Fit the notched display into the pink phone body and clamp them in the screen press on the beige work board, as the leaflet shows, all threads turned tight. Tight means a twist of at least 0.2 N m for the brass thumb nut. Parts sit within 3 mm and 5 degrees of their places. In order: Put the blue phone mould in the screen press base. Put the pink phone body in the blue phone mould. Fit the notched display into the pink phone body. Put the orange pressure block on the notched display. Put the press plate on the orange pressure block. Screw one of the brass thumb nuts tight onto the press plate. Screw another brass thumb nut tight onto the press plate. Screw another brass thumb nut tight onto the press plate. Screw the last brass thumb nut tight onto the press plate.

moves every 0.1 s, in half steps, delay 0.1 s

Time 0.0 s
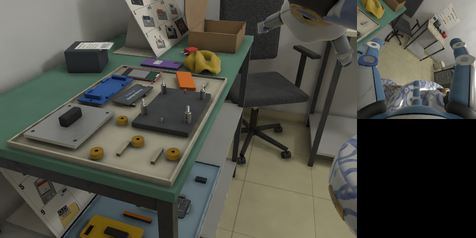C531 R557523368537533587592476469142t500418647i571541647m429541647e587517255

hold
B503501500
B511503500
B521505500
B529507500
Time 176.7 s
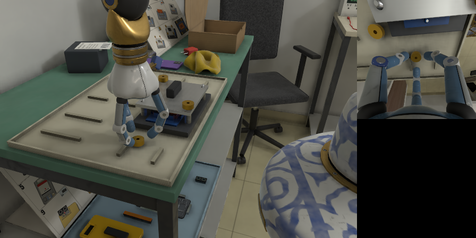C531 R482577369499600500557500418035t500475646i522513646m477513646e531456341

R502516499i497498500m503498500
Rt500502499i497498499m503498499
Rt500507498i491495497m508495497
Rt500509496i489494495m510494495
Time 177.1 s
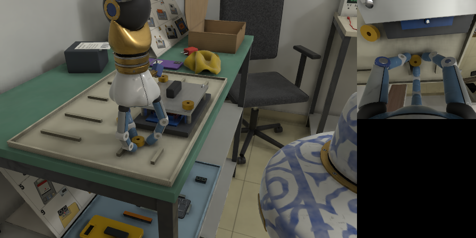C531 R482579369499600500557500418025t500479646i517510645m482511645e530456341

Rt500511495i486492493m513492493
Rt500511495i487492493m514492493
hold
hold
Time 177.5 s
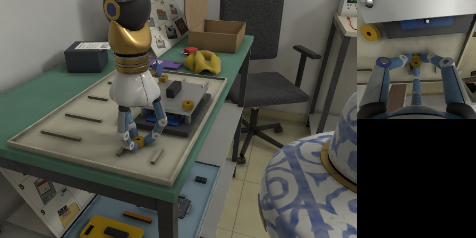C531 R482579369499600500557500418021t500481645i515508644m484510644e530456341

R501480502t500506498i493496497m508495497
R504460505
R519446522500506500500
R535438543499514498500t500507497m508494496
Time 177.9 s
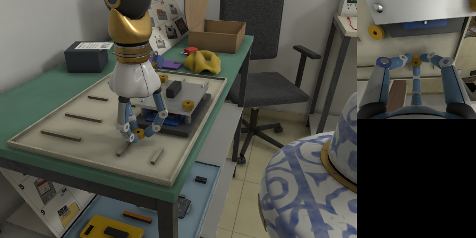C531 R483572371499600500556501417021t500481645i515508645m483510645e535453341

R551442562499520498500t500508497i491496496m509494495
R561450573502524499500t500509496i490495495m511493494
R566456580501524497500t500510495i488494493m513492493
R566456580499524498500t500511495i488493493m514492493
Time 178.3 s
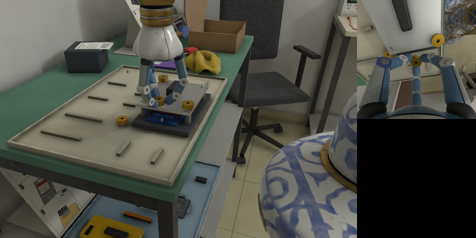C531 R496561386499600500541500409021t500481645i515509645m483509645e546448343

R566458580499524498500
R565458578502524499500
R565466578501524497500
R561482575501524497500e499504518
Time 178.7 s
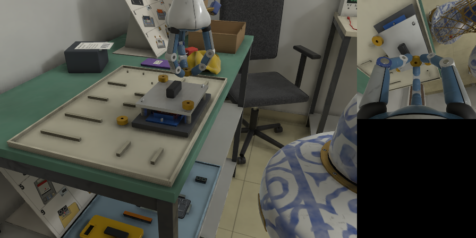C531 R511552403500600500524500403021t500481645i515509644m483510645e552447347

R548518559500518500500e481512522
R530550537500512500500
R515556517
R504544505502502499500
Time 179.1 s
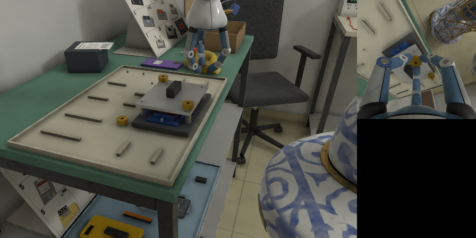C531 R518560412500600499514499401020t500481645i515508644m483510645e547450352

R502524499
hold
hold
Rt500506497i494496497m508494495
hold
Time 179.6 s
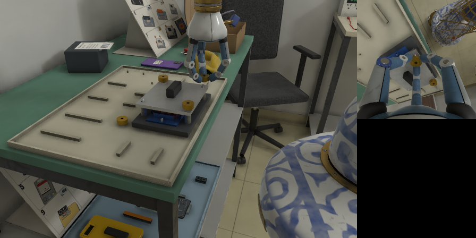C531 R518563412500600500514500401021t500481645i515508644m483510645e546451353

hold
Ri493497497m508494496
hold
hold
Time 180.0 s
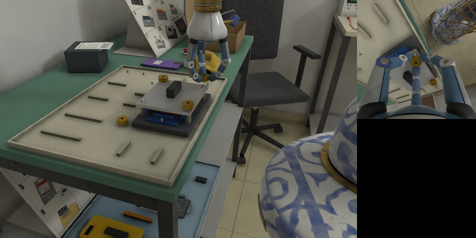C531 R518563412500600500514500401021t500481645i515509645m483509645e546451353

R497506504t500508497i493495497m510495496
R496514506i493495496m510495495
R498518505m511494495e499506516
R501516502i491495496e502504514
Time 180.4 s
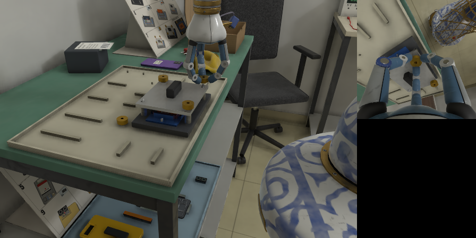C531 R518565413500600500514500401021t500481645i515509645m483509645e545452355

Rt500509496e502502508
R500502500i490494495m512492494
Rt500511495i489493494m514491493
hold
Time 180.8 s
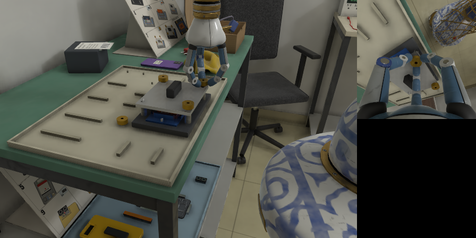C531 R518566413500600500514500401021t500481645i515508645m483509645e545452356

hold
R500502500500544500500
R500502500500588500500
R500502500500606500500
R501502502500608500500
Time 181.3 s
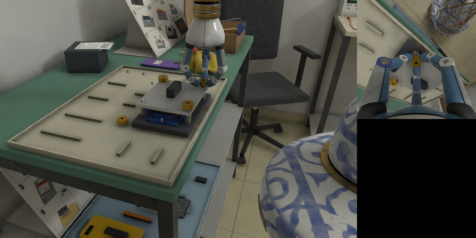C531 R518566413500600500464500407020t500482645i515508645m484510645e543452355

R501502502500608500500e473508484
R501502502500608500500i487495493m512489492
R503502501501606497500
R503502501500606500500
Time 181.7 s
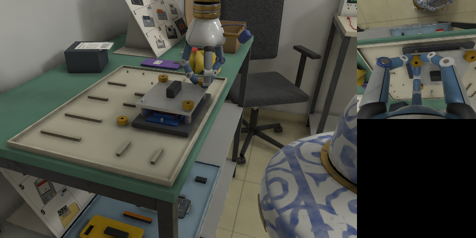C531 R518566413500600500408500461020t500482645i516508645m484510645e538454351

R503502501500608500500
R503502501500608500500e465516481
R503502501500608500500
R503500501502608499500
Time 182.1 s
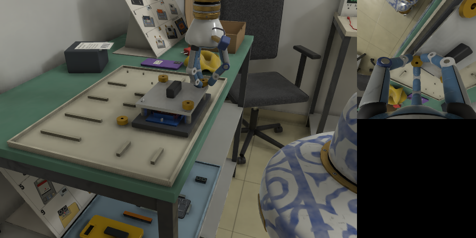C531 R517566413499600500408499538020t500483645i516509645m484510644e531457348

R503500501500608500500
R503502501500608500500t500509496i485494493m512490493e460526481
R504500500500608500500
R504500500502608499500
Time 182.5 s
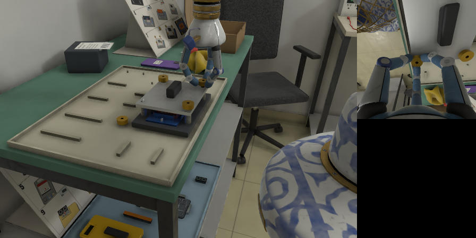C531 R517566413500600500463500593020t500483645i517509645m485510644e524461343

R504500500500608500500
R504500500500608500500e459536484
R504500500500608500500i483495492m510491494
R504500500502608499500
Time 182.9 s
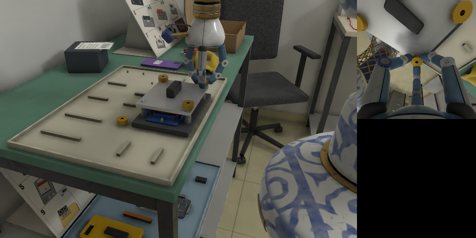C531 R517566413499600500541500591020t500482645i517508645m486509644e516468340

R504500500502608499500
R504500500500608500500e465542487
R504500500500608500500t500511495i484496493m509492495
R504500500500608500500
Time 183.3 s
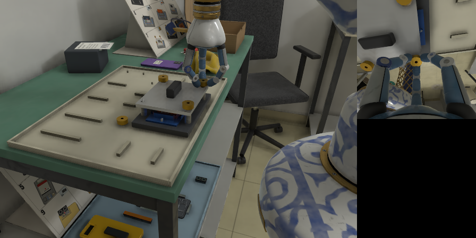C531 R517566413499600500594500534020t500481646i515508644m485508644e509476337

R504498500502608499500
R504500500501606497500t500512494i487495494m511493494e470544492
R504500500500606500500
R503500501500608500500t500509496i491496496m509495496
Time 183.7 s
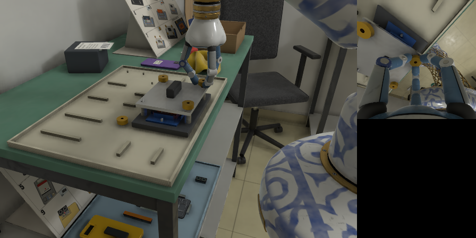C531 R517566413500600500590500457020t500481645i514509644m483507645e503484335

R503498501500608500500t500503499i497499499m503498499e479542497
R503498501502600499500t500499500i501500500m501500500
R503500501502564499500t500498500m500500499
R503500501500524500500t500498500i502501500m499500499
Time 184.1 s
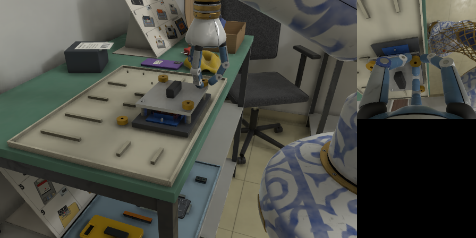C531 R518566413500600501545500411023t500479646i515509645m482510645e500491334

Rt500498500
hold
R500498500500492500500
R500498500500456500500
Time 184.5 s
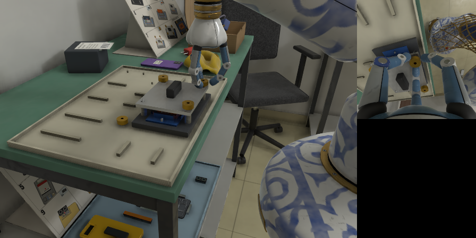C531 R518566413500600500545500411027t500477646i516510645m480510645e500491334

R500498500500418500500m501498500e512474503
R500498500500400500500
R500500500499396498500
R500500500500396500500m501500500e520466506
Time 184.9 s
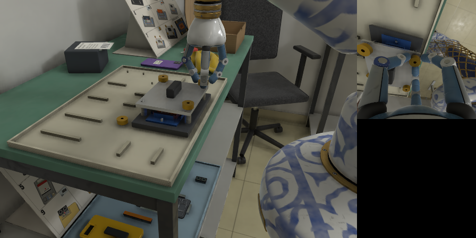C531 R518566413500600500591500460026t500477646i516510645m481508645e504483335

R500498500498396501500
R499500498498396501500
R500500500500396500500t500501500e526466508
R500498500500396500500
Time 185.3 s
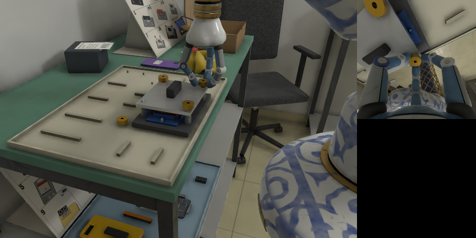C531 R518566413500600500593500536026t500477646i516510645m481508645e509476337

R499498498500396500500
R500500500500396500500e529466511
R500500500500396500500
R497500499497396499500i500499499
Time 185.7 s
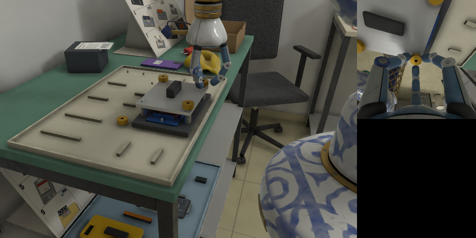C531 R518566413500600500541500591026t500477646i517512645m481508645e516468339

R500498500497396499500e534470515
R499498498500396500500i500497499
R499500498500396500500i499497499
R500500500498396501500i499497499e533476518
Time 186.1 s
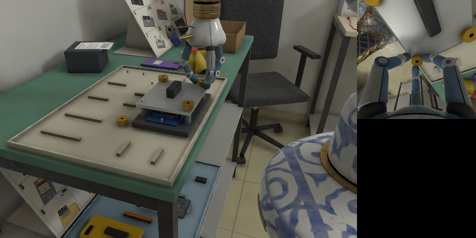C531 R518566413500600500464500593027t500478646i518512645m481508645e524461343

R500498500498396501500i498497499
R500498500500396500500
R500498500500398500500i498497499
R500500500500398500500i498497499e527486516
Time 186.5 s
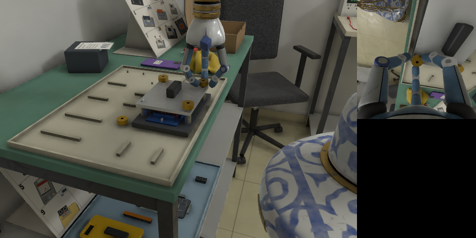C531 R518566413500600500409500541027t500478646i518511645m481508645e531457347

R500500500500396500500i497497499
R500498500499396498500
R500498500499396498500
R500500500500396500500
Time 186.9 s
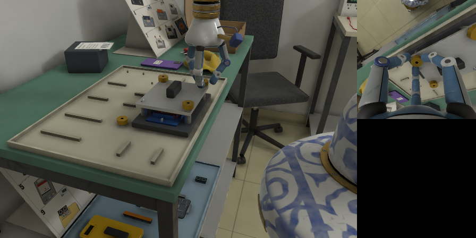C531 R518566413500600500406501465026t500478646i517510645m481508645e537454351

R500500500498396501500t500501501i503501502m498504502e520492515
R500498500498396501500t500507501i504502502
R498498501500404500500i503501502m500503501
R500500500500442500500t500503499i495497499m507497498
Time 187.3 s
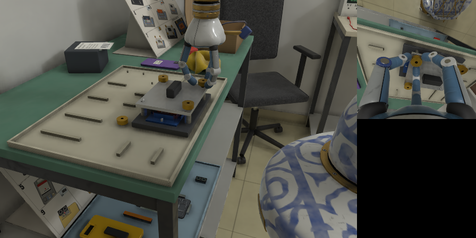C531 R518566413500600500457500410027t500482647i519511646m479512647e542452354

R499502498500488500500t500506496i487493495m514492495
R499502498500544500500t500511493i482490491m518489491
R500500500500588500500t500512493
R500500500500608500500t500510495i486495493m513492493e472510482
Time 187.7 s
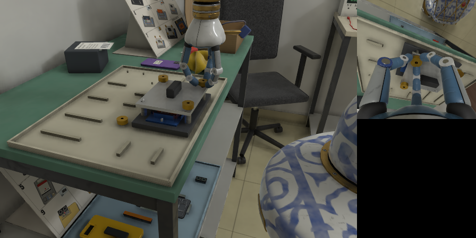C531 R518566413500600500436500423020t500482645i516507645m484510646e541453353

R500500500500612500500t500511495i484494492m515490492
R500500500502612499500
R500500500502612499500m514490492
R500500500500612500500e467514482
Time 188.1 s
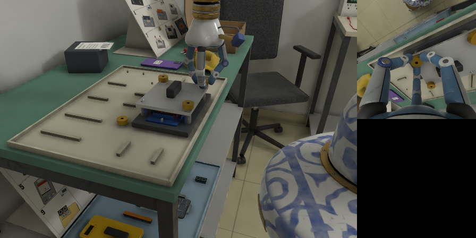C531 R517566413500600500400500497020t500482645i516507645m484510646e535455349

R501500502500612500500
R501500502500610500500
R501500502502610499500e464522479
R503500501502612499500t500510495m513489492
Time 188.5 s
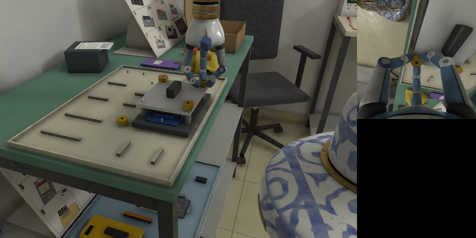C531 R517566413500600500431500572020t500482646i517507645m484510646e527459345

R503500501502612499500
R503500501500612500500e458532480
R503500501500612500500i483495492m513489492
R503502501500612500500
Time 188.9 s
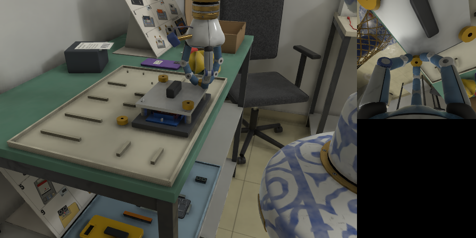C531 R517566413500600500508500600020t500482646i516507645m484509645e519465341

R504500500502612499500
R504500500502612499500e463540482
R502500499500612500500
R502500499500612500500
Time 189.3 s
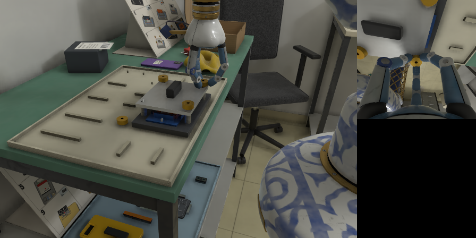C531 R517566413500600500579500561020t500482646i516507645m484509645e511473338

R502500499500612500500e466542489
R502500499502612499500
R502500499502610499500
R502500499500610500500
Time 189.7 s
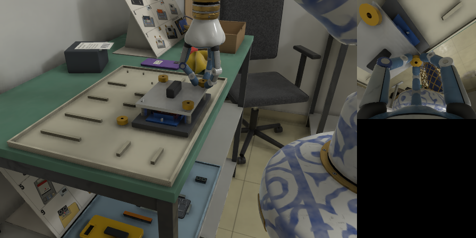C531 R517567413500600501598500482020t500481646i516507645m484508645e505482335

R500500500500612500500e476542496
R500500500500612500500
R500500500500612500500t500509496i488495494m510492494
R501500502500612500500t500503499i496498498m504497498e481540498
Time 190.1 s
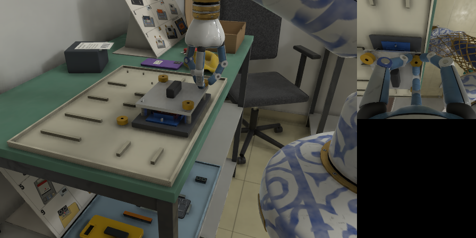C531 R517567413500600500552500415020t500482646i516508645m483508646e500490335

R500500500502604499500t500499500i501500500m500501500
R500500500500566500500t500498500i501501500m499500500
R501500502500524500500t500498500i501501500m499500500
Rt500497500i501502500m498500500
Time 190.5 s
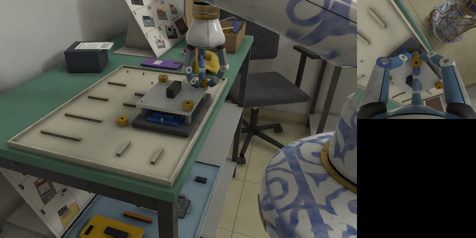C531 R517567413500600500504500400025t500480646i518508646m482510646e498495334

Ri502502500m498500500
R500500500500492500500m498500499
R500498500500454500500i502501500e504488500
R500498500498412501500t500499500i502502500m499501500
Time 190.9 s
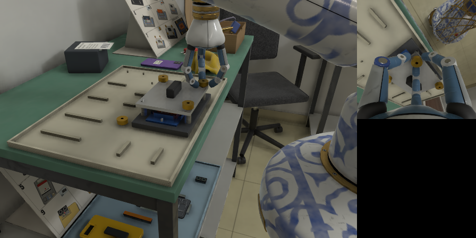C531 R517567413500600500519500402029t500477646i519510646m480510645e499494334

R502498499498392501500t500498501i502502501m499502501e516466501
R502500499500388500500
R500500500500390500500
R500498500500390500500e520462504
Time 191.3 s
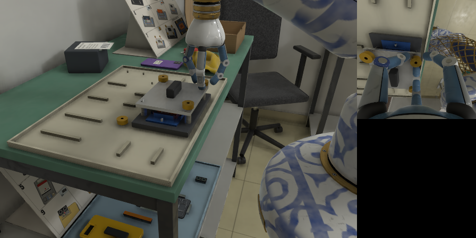C531 R517567413500600500585500447033t500475647i521512647m479512646e503486335

R500498500500388500500
R499500498500388500500
R500500500500390500500e526464508
R500498500500390500500
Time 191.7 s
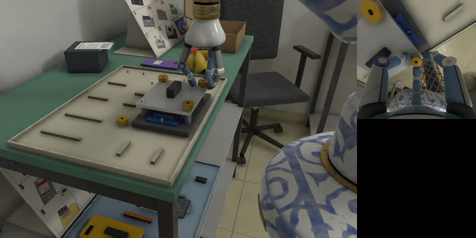C531 R517567413500600500596500527033t500475647i521512647m479512646e508477336

R500498500499390498500
R500498500500390500500e530464512
R500500500498388501500
R500500500500388500500
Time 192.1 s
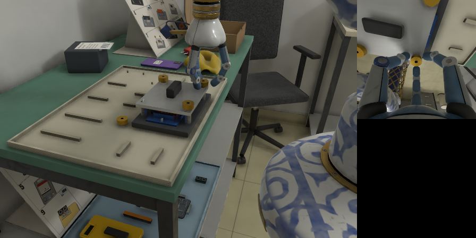C531 R517567413500600500545500589033t500475647i521512647m479512646e515469339

R501498502500390500500e534468515
R500498500499390498500
R499500498499390498500
R500500500498390501500
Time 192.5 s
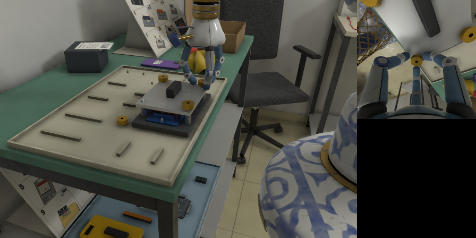C531 R517566413500600500464500593033t500475647i521512647m479512646e523462343

R500498500498390501500e536476521
R498498501500390500500
R499500498500390500500
R500500500498390501500e531484519
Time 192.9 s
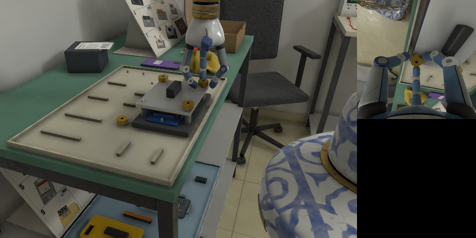C531 R517566413500600500407500536033t500475647i521512647m479512646e531457347

R501498502500390500500
R500498500499390498500
R500498500499390498500
R500500500500388500500t500503500i497499500m502499500
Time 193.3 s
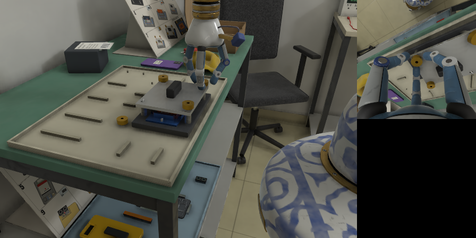C531 R517566413500600500410500456033t500475647i521512647m479512646e537454351

R499500498500388500500t500509500i492496500m507496500e522492514
R500500500500398500500t500512500i489494500m510494500
R500500500500438500500t500502499i498499499m502499499
R500500500500488500500t500505497i493495496m506497497
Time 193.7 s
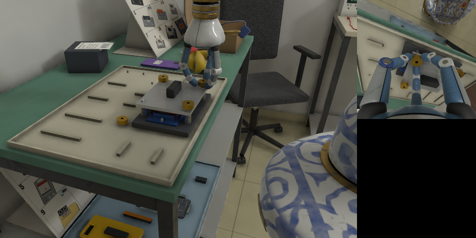C531 R518566413500600500459500409022t500482648i516511648m483509648e542452354

R500502500500544500500t500510494i487491491m513493492
R500502500500588500500t500510495i489492493m512494493
R500500500500608500500i488493493m511493494e473510484
R500500500500612500500t500510495i486492492m513492493
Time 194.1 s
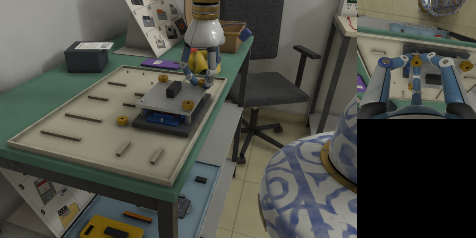C531 R517567413500600500418500442020t500482646i516509646m484510646e538454352

R500500500500610500500t500512494i484491491m514491492
R500498500500610500500m515491492e469514481
R500500500502612499500
R500500500502612499500i483491491m515490492
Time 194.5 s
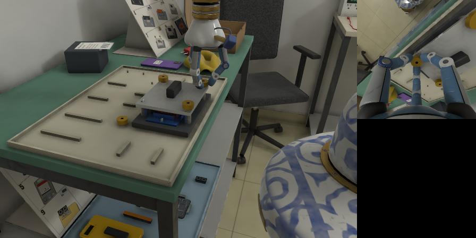C531 R517567413500600500402500522020t500482646i516509646m485509645e532457348

R500498500501612502500e467518480
R501500502501612502500
R500500500502612499500
R501498502502612499500
